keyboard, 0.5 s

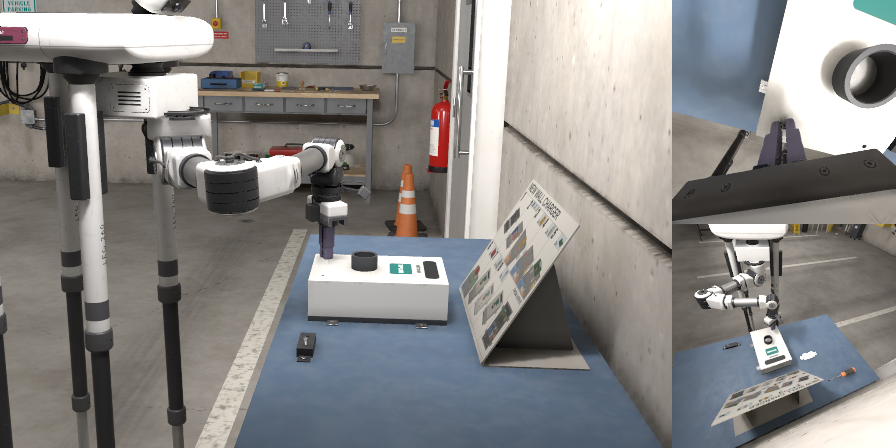R -14 483 1663, 0 100 0, 45 0 -89, 7. Base. Camera 584, 0 24 97, 100 -1 0

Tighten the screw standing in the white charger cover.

> e60 x7
